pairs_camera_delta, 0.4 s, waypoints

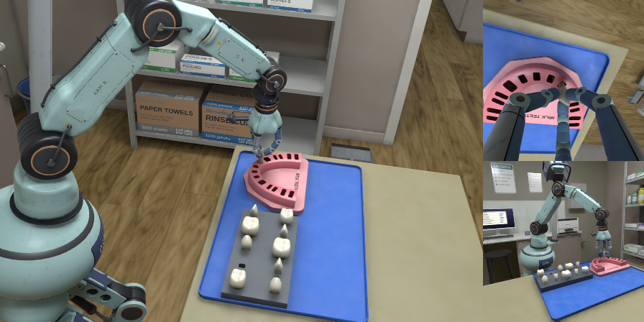R 58 -29 1428, -4 75 66, 45 -58 68, 11, tips 0 -15 146, 11 6 146, -11 6 147. Base. Camera 905, 5 -81 -59

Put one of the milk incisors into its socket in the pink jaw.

position x=-2 y=+20 z=+14 rotation rx=-0.1 ry=-0.1 rz=+0.1 grip=-11 thumb thumb_x=+0 thumb_y=+13 thumb_z=-6 index index_x=-22 index_y=-9 index_z=-13 middle middle_x=+22 middle_y=-9 middle_z=-13 | base forward=+0 left=+0 turn_left=+0.0
